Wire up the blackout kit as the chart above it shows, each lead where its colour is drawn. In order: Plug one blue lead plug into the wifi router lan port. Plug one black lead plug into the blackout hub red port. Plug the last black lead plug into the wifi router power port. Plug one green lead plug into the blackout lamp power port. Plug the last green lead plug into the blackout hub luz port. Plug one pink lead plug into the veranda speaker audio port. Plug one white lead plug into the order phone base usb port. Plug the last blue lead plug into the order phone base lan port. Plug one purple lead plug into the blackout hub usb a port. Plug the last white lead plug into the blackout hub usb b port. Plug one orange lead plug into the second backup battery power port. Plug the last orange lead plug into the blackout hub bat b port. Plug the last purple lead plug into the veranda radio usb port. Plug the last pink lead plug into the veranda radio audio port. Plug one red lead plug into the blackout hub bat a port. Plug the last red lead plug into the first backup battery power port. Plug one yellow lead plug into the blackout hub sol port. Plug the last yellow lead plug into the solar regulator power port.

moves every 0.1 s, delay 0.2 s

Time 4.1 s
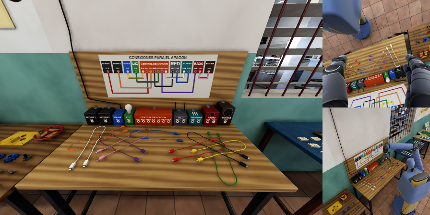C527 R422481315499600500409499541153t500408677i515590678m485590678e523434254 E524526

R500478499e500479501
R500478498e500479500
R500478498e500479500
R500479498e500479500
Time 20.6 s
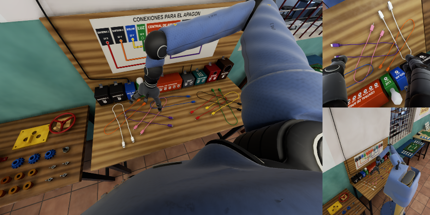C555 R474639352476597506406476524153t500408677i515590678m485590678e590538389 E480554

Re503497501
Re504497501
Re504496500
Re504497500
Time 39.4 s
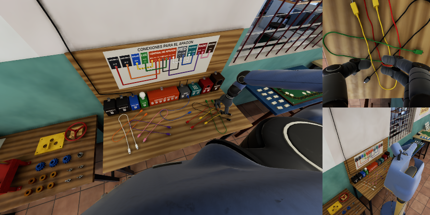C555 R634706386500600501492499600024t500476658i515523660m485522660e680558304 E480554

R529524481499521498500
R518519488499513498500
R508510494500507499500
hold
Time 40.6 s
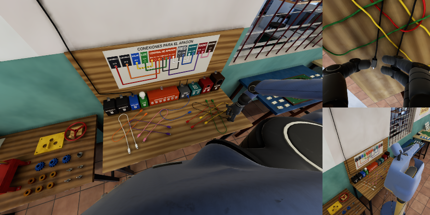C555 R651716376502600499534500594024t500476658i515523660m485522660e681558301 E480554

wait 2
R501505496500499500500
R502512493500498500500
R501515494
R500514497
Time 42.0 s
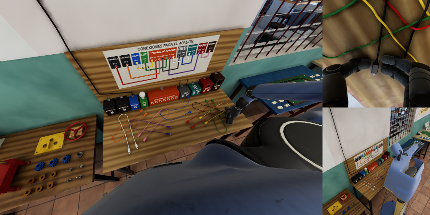C555 R651725375502600499532500595024t500476658i515522659m485522660e680560305 E480554

hold
Rt500504500i500496500m500495500
Rt500503500i500496500m500495500
Rt500503500i500496500m500495500
Rt500503501i500496501m500496501
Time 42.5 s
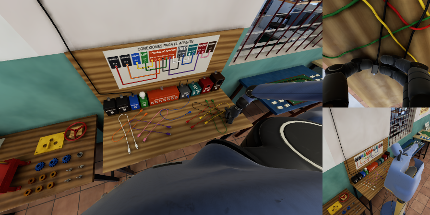C555 R651725375502600499532500595014t500481658i515518659m485517660e680560305 E480554

Rt500498501i500496501m500501501
Ri500496501
Ri500495500
hold
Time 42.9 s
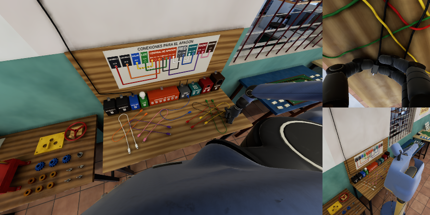C555 R651725375502600499532500595012t500481658i515514660m485515660e680560305 E480554

R499501498i500496500
Ri500496500
Rm500501500
Ri500496500
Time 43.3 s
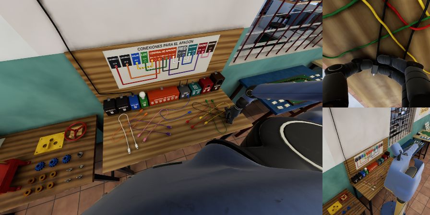C555 R651725375502600499532500595011t500480658i515511659m485515660e680560305 E480554

Ri500496500
Ri500496501
Rt500504499i500499499m500498499
Rt500508497i500496498m500495498
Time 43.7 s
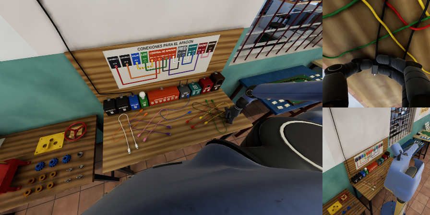C555 R651725375502600499532500595011t500480658i515509660m485516660e680560305 E480554

Rt500512495i500493496m500491496
Ri500492496
Rt500510495
hold
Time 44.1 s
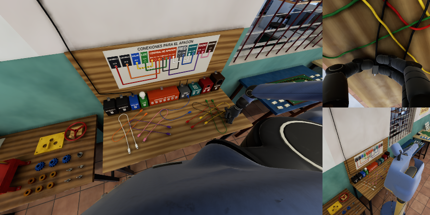C555 R651725375502600499532500595007t500483658i515509659m485515659e680560305 E480554

hold
hold
hold
hold
R499490498500497499500
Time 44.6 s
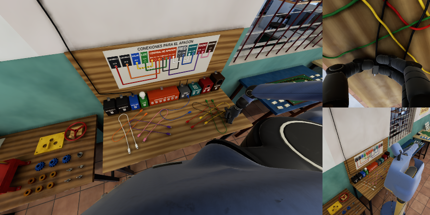C555 R651725375502600500532500595007t500483657i515509659m485515659e680560305 E480554

R499477498500493499500
R498458500500486500500t500508496i500492497m500492497
R497444502500478500500t500507497i500493497m500493497e509494472
R495436505500470500500t500508496i500492496m500492496e507497473
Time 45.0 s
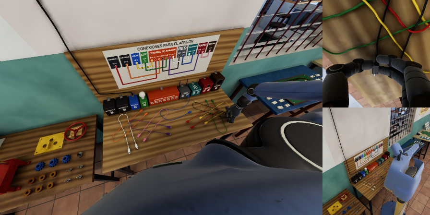C555 R651716375503600500521499598007t500483657i515510660m485515660e682557299 E480554

R493433507499465500500t500510495i500491495m500491496e506499478
R493431509499463500500
R493431509500461500500
R493432508503461502500
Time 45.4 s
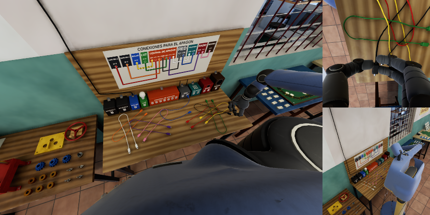C555 R648684379502600502466499594007t500483658i515509660m485515660e685556287 E480554

R493431507507461504500e505500469
R493430507511461505500e506502461
R494430507514461506500e505502460
R494431506516461505500e504505462
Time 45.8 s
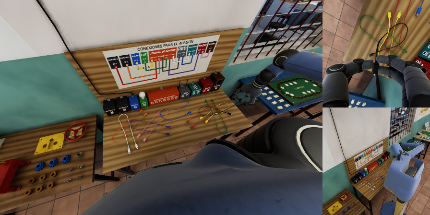C555 R646659382494599512425488565007t500483658i515509660m485515660e688555272 E480554

R493431508518462503500e503505467
R493433508519463502500e502505472
R493433508520464501500e500507474
R494433507521466500500e500507478
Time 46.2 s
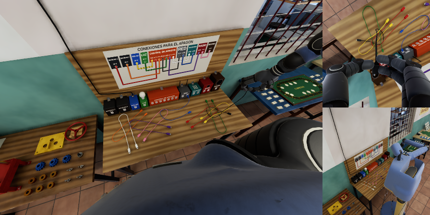C555 R643627387477592530403475503007t500483658i515509660m485515660e689557258 E480554

R494434506521469499500e500506484
R494434506521474499500e500506487
R494433506521478500500e500507490
R495432504520482502500e500509492
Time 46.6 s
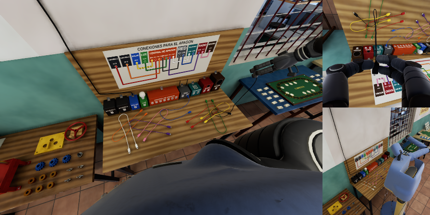C555 R641603390465583542410482461007t500483658i515509660m485515660e688560250 E480554

R496432504519486504500e499511493
R497431503518490505500e499511495
R497431502516494507500e499510497
R497431501514497510500e499512500
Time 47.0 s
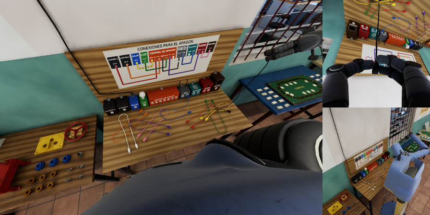C555 R639574392452569554421493439007t500483658i515509660m485515660e688564248 E480554

R498431501513498511500e499512503
R498430501513499512500e500511507
R497431501512499512500e499512509
R497430502511500511500e500506514
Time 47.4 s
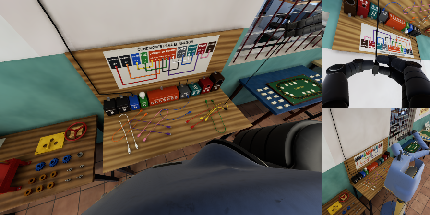C555 R638541393441547565424494435007t500483658i515509660m485515660e688568249 E480554

R498431502508500508500e500498521
R498429502505500505500e501485532
R500433502501500503500e500476539
R509454504499502503500e500480530
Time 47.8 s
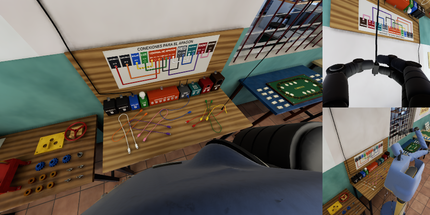C555 R638515394437535569425493435007t500483658i515509660m485515660e688566260 E480554

R518478505497504504500
R515492503498504503500
R506497500t500509496i500492496
Rt500508497m500492497
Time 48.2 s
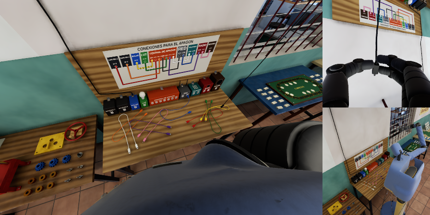C555 R644503396438534571422487438007t500483658i515509660m485515660e688560268 E480554

Rt500507497i500493497m500493497
hold
hold
hold
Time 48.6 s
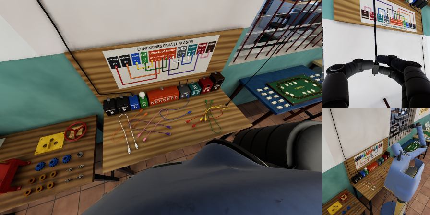C555 R644503396438534571422487438007t500483658i515510661m485515660e688560268 E480554

hold
hold
R498498498
hold
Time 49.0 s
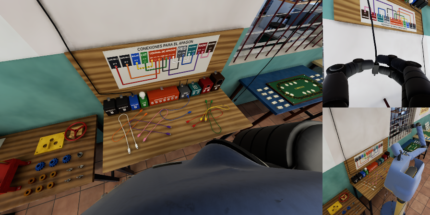C555 R644503396438534571422487438007t500483658i515510661m485515660e688560268 E480554

hold
hold
hold
hold
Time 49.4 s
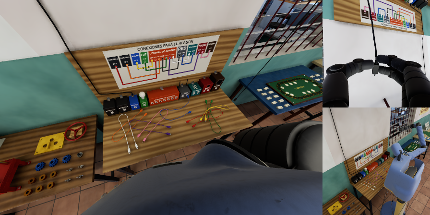C555 R644503396438534571422487438007t500483658i515510661m485515660e688560268 E480554

hold
hold
hold
hold
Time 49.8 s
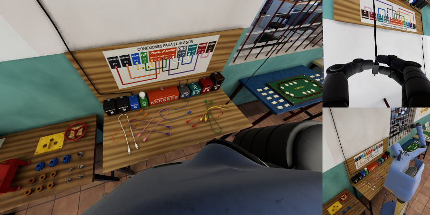C555 R644503396438534571422487438007t500483658i515510661m485515660e688560268 E480554

hold
hold
hold
hold
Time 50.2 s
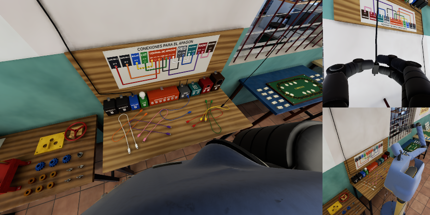C555 R644503396438534571422487438007t500483658i515510661m485515660e688560268 E480554

hold
hold
hold
hold
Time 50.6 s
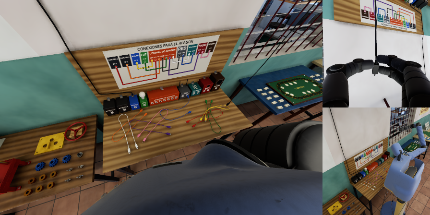C555 R644503396438534571422487438007t500483658i515510661m485515660e688560268 E480554

hold
hold
hold
hold
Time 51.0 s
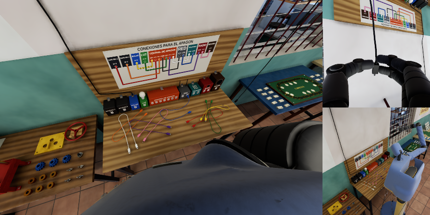C555 R644503396438534571422487438007t500483658i515510661m485515660e688560268 E480554

hold
hold
hold
hold
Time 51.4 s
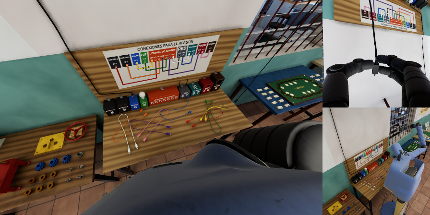C555 R644503396438534571422487438007t500483658i515510661m485515660e688560268 E480554

hold
hold
hold
hold
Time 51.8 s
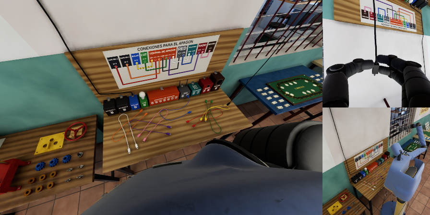C555 R644503396438534571422487438007t500483658i515510661m485515660e688560268 E480554

R507525501498502502500
R513552504496503504500e500524463
R507565505493503505500t500508496i500492495m500492496e500523465
R494564506490501503500t500509496i500491495m500491496e499515479
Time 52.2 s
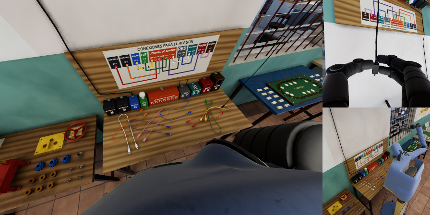C555 R648518397439535571421482441007t500483658i515510661m485515660e688564261 E480554

R479561508487500500500t500510495i500490495e500504493
R468557510485499498500i500490494m500490495e500497504
R460554512484498497500t500511495
R458551512485498497500
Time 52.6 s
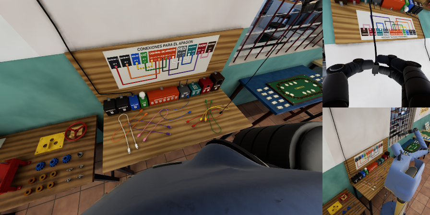C555 R638544401439547563421470446007t500483658i515509661m485515660e688568257 E480554

R456550511485498496500
R457549510485498496500e499490528
R457549510486498496500
R457549510486499496500
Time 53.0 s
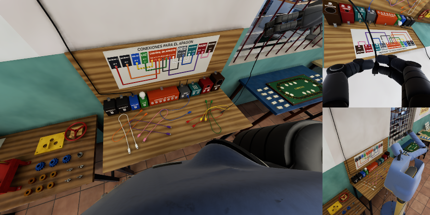C555 R622564406439561551421464450006t500483658i515509660m485515660e688562266 E480554

R456548511486499495500
R455548510487499494500
R456549510488500493500
R457549509488500493500
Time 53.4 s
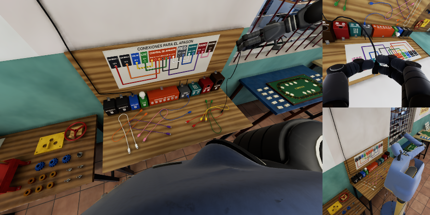C555 R604586410443574536420459456006t500484658i515509660m485515660e686556281 E480554

R456548508489500493500
R456549507489501492500
R456549504490502492500
R456550500491502491500
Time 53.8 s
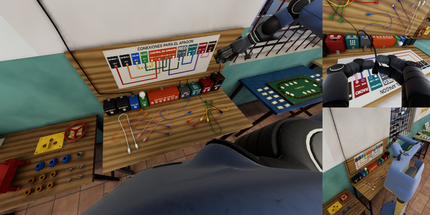C555 R583611414453586520415462465006t500484658i515509660m485515660e681553302 E480554

R456550496492501490500e477500548
R456550493492502490500e474500549
R457549490492502490500e471502549
R457550486493502490500e470507549
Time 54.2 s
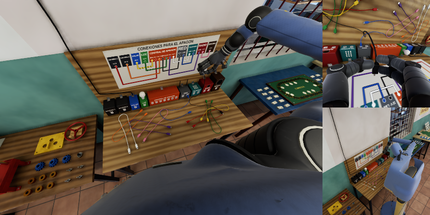C555 R567632413464593511410468471006t500484658i515509660m485515660e671553324 E480554

R458549483495502489500e467508546
R458550481495503489500e463510547
R458549480496503489500e458512549
R458549480496502489500
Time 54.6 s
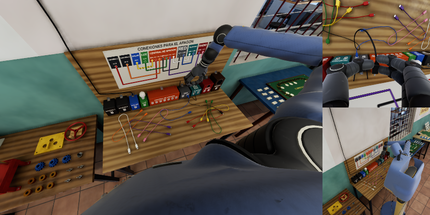C555 R547657406481598502404482478006t500484658i515509660m485515660e656556345 E480554

R459549481498502491500
R459550481499503493500
R460551482499502496500
R460551486500501499500e464528523
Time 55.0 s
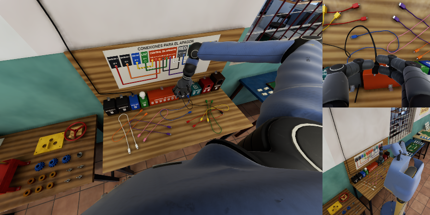C555 R533676399493600499402493481006t500484658i515509660m485515660e637564364 E480554

R461553494500499501500e466528519
R464553504501497502500e467529516
R472549519501494503500e471527512
R480542531500491503500
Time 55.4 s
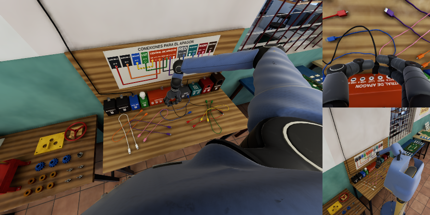C555 R515703397493600498403493479006t500484658i515509660m485515660e620577374 E480554

R488531532500492503500
R493520524501494502500
R497508513
hold
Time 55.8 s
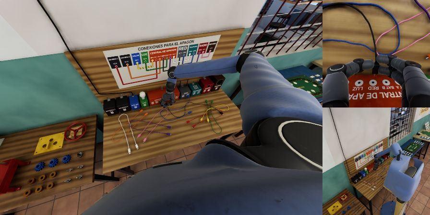C555 R510716408491600496405490469006t500484658i515509660m485515660e610584378 E480554

Rt500509495i500491495
R500498500t500507496i500493496m500492496
hold
hold
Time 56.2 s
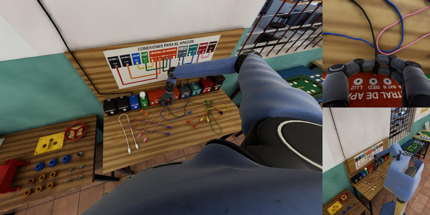C555 R510716410491600497406490469007t500483658i515509661m485515660e609584378 E480554

R499498499
R499498499501499500500
R498499503501499502500
R498499507501499503500
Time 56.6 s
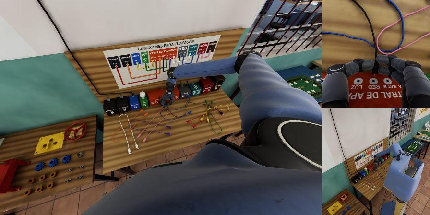C555 R510716410491600497406490468007t500483658i515509661m485515660e610584378 E480554

R498499508
R498498506
R497498505
R498498504500500500500
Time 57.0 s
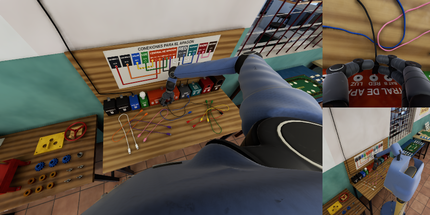C555 R509717413488599498406488467007t500483658i515509661m485515660e610585378 E480554

R498498504
R498498504
R498498504t500509496i500492496
R498498505t500510495i500491495m500491495
